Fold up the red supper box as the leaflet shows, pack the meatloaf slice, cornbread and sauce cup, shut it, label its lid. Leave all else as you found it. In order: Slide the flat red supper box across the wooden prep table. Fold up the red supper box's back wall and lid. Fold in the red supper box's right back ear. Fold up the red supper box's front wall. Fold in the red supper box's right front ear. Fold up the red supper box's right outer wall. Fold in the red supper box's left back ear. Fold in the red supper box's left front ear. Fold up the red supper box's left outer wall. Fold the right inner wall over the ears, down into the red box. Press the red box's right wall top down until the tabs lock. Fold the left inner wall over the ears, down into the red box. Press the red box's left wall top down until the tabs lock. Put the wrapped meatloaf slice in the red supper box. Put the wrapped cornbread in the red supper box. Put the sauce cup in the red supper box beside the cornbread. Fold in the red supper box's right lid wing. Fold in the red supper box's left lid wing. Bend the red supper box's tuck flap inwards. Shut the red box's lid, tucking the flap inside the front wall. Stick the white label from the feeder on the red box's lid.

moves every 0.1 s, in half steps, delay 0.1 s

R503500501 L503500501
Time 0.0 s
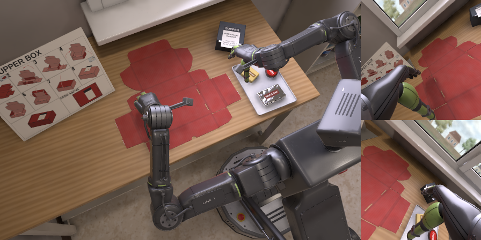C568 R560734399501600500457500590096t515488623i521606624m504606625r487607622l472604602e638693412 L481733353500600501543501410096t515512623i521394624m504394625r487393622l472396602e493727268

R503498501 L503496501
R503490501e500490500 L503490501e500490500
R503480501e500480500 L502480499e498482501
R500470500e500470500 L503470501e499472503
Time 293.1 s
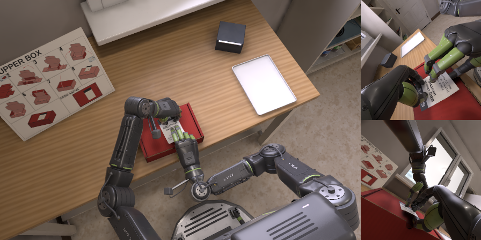C568 R500752336474555579483417553042t515518623i524575626m507575625r490541564l479539558e587749315 L495755354500600501411500455020t515470625i521434626m505436625r488435621l472432609e455722275

hold
Lm499496502
Lm499496501
R503510488t502485500 Lm499495501
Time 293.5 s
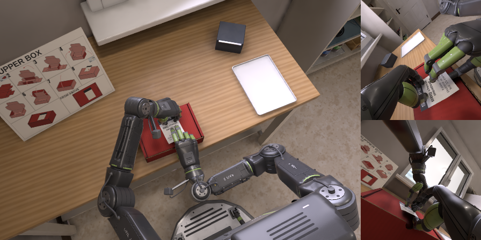C568 R500752336474556579483417553042t515518622i524575626m507575625r490541565l478539559e587749315 L495755354500600501411501455022t515472624i521434625m504436625r488435621l472432609e455723275

R507508481t503485500e504514482 Lt499501500
R511504472e508522473 Li501497500
R516500466e509522471
R525494465t500487501e514520474 Lt499500500i501499500m500498501
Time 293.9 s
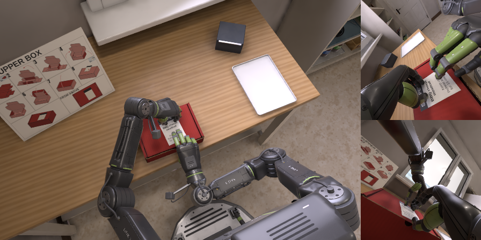C568 R502751330474556579483417553046t518514623i524575626m507575625r490541566l478539559e588753311 L495755354500600501411501455023t516472624i522433625m504434625r488435621l472432609e455723275

R535486463t499489500e526522472 Lt499495499i500503500m500501500
R549478470t498495500e539524468 Lt500489498i499507499m500503500
R563468479t498510501e554524464 Lt500484496i499509498m500504499
R553470485t498512502e547518469 Lt501489497
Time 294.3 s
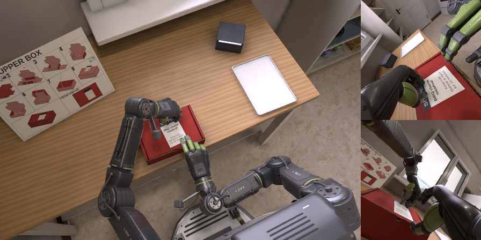C568 R514745324474556579483417554050t516510624i524575626m507575625r490541566l478539559e597758304 L495756354501600501411501455007t516460622i521438624m504437624r488435621l472432609e456723275

R525486494t499511501e521508483 Lt499508502i500499501m500498501
R504498500 Li500495502
Li500493502m500496502
Lt499508502i500493502m500497502
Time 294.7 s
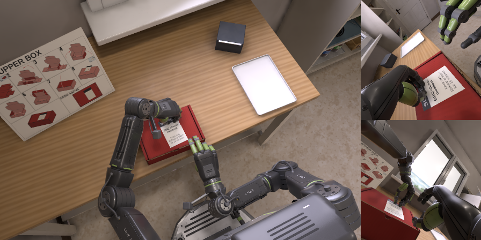C568 R515744324474556579483417553042t515518624i524575626m507575625r490541566l478539559e600759302 L495755354500600501411501455015t515467623i521438625m504436625r488435621l472432609e455723275

Li500493502
R504500502t500494500i500506500m500507500 L496512498t499508502i501493502
R524496515498498499500t500482500i500518500m500519500 L495500497m500497502
R547492531496496498500t500472499i500525500m500529500 L496488494t500507501i501493501
R559488539494494499500t500476499i499520500m500524500e573476532 L508484473t500501500i500497500
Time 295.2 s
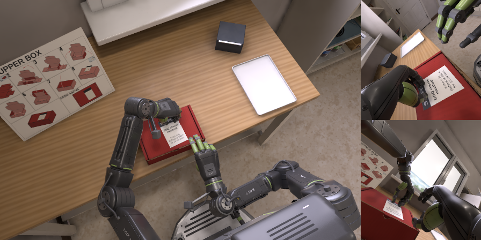C568 R519743326474557578482418554064t515508625i524587626m507587626r490541566l478539559e606757304 L494755354500600500411500455025t514473625i521433626m504434626r488435621l472432609e455722275

R560486537494494499500t500485498e575468533 L521488450500498500500t500498499i500502499m500501499
R558486536495494497500i500506498e577464529 L518504451t500497499i499504499m500502499
R556488537495494497500e576460527 L513514468
R550490545495496497500e568458525 L507520485
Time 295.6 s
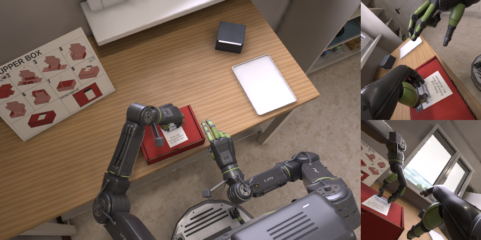C568 R533740335471561573478421557096t515488623i524604625m507606626r490541566l478539559e623749311 L498754345500600500411500454022t515472624i521434625m504435626r488435621l472432609e451726269

R542490553495498497500e557454524 L500520496i500501500
R537488557493500497500 L498514499
R537490559493502497500 L496510498
R535492558492502498500 L499498497t500499500m500499500
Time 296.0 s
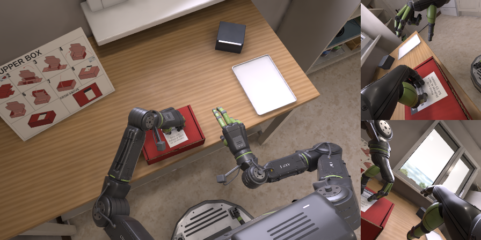C568 R541738346472565570476424561096t515488623i524606624m507606626r490541566l478539559e635739316 L498756345500600501411501454021t515472624i521435625m504436625r488435621l472432609e451727268

R535490558492500498500 L501486494
R537488559493500497500e549442514 L512482475
R535490554495500497500e541444510 L521490455
R521494532496500498500 L518504457
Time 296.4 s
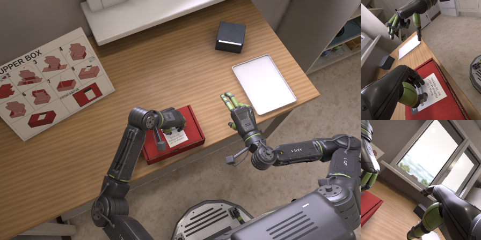C568 R548736359473570566474428565096t515488623i524606624m507606626r490541566l478539559e645727318 L500753341500600500411500454021t515471624i521435625m504435625r488435621l472432609e449727266

R507498508 L510514474
L504520486
L500522496
R499500497 L500512500
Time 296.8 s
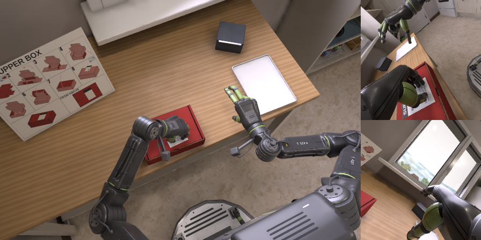C568 R550736362473571565474429566096t515488623i524606624m507606626r490541566l478539559e646726318 L502756336500600500411500454020t515471624i521436625m504435625r488435621l472432609e449729263

L498512499
hold
Lm500500501
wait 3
Li500498500m500499501
hold
R497502501 Li500498501
hold
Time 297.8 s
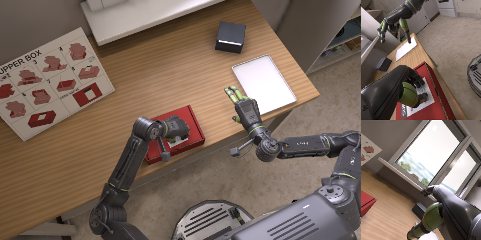C568 R550736361473571565474429566096t515488623i524606624m507606626r490541566l478539559e646726319 L502756336500600501411500454021t515471624i521435625m504436625r488435621l472432609e449729263

hold
hold
Lm500498501
hold
hold
Lm499497501
hold
hold
hold
Lm500497501
hold
Li501498500
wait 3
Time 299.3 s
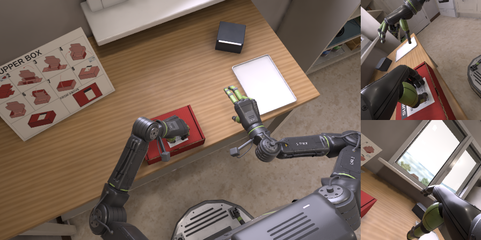C568 R550736362473571565474429566096t515488623i524606624m507606626r490541566l478539559e646726319 L502756336500600501411500454021t515471625i522434625m504435625r488435621l472432609e449729263

Li500499500
Lt499500501m500498502
hold
hold
Li499501500
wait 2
Lt499501500m501497501
hold
Lt499501499
hold
Lm500498501
Lt498501500
hold
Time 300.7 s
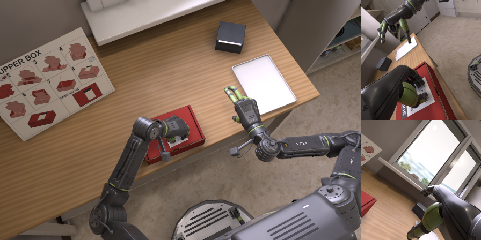C568 R550736362473571565474429566096t515488623i524606624m507606626r490541566l478539559e646726319 L502756336500600501411501454021t515471624i521436625m504435625r488435621l472432609e449729263

L499506497t498512500i501488500m500487501r500489500l500490500
L499494497t498527499i501477500m500473500r500482501l500479500
L497480496t499543497i501457497m500461499r500472501l499472497
L493468497t501531498i500467498m500459496r500472501l500478495e488480503
L477464492501500498500i499483499m500480499r500479499l501488495
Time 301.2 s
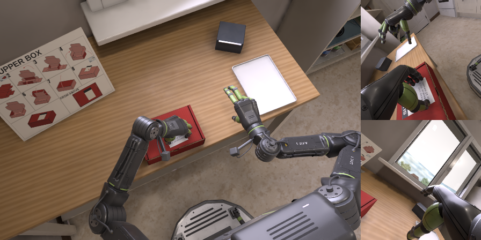C568 R550736362473571565474429566096t515488623i524606624m507606626r490541566l478539559e646726319 L501753336500600500411500454085t513503624i522403625m504404625r488412623l471408608e447727264

L452462484502496496500t501504500m500495501r500488499l501492496
L431460479503494495500i500502501m500505502r500493499l500493496
L425460476503496493500l499494497
L426464474503494493500
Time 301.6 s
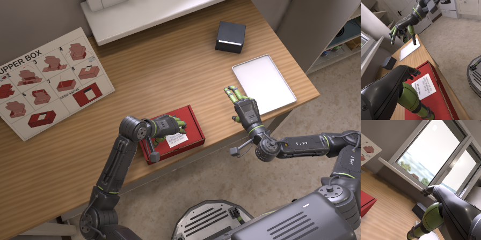C568 R550736362473571565474429566096t515488623i524606624m507606626r490541566l478539559e646726319 L490745333503600502412503452096t515513623i521395624m504393625r488394622l472398603e440724257

R501500498 L422468473503492493500
L420474472506490492500
L419482469507488490500
L420486467507488490500
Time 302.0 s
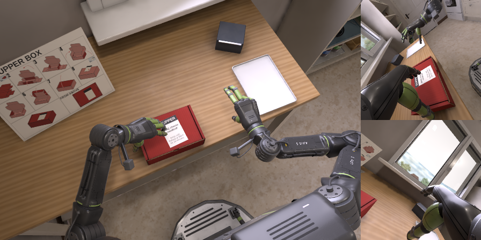C568 R550736362473571565474429566096t515488623i524606624m507606626r490541566l478540559e646726319 L473738327509599507416511447096t515513623i521395624m504393625r488393622l472396602e433722244

L419484466507488490500
L419484466507488490500
L420484467507488490500
L434488471506488492500
